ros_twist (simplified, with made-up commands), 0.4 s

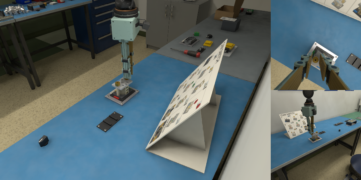R 739 449 113, 0 0 -100, -9 -100 0, 25. Base. Camera 865 -277 553, -10 80 -59, 99 12 -1

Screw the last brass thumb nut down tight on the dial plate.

twist: {linear: {x: -0.003, y: 0.011, z: 0.001}, angular: {x: 0.00, y: 0.00, z: 1.56}}
gripper: {position: 0.025}
cmd_vel: {linear: {x: 0.000, y: 0.000}, angular: {z: 0.000}}
